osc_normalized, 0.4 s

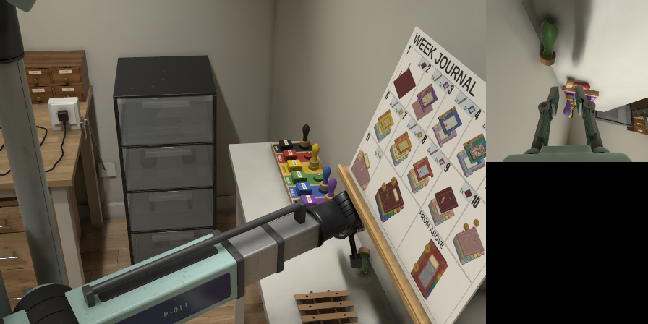R 528 536 929, 7 65 -75, -95 -19 -25, 29. Base. Camera 402 -551 1788, -10 84 -53, 99 14 3

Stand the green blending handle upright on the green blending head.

[0.210, -0.236, -0.094, 0.184, 0.276, -0.256, 0.40, 0.000, 0.000, 0.000]
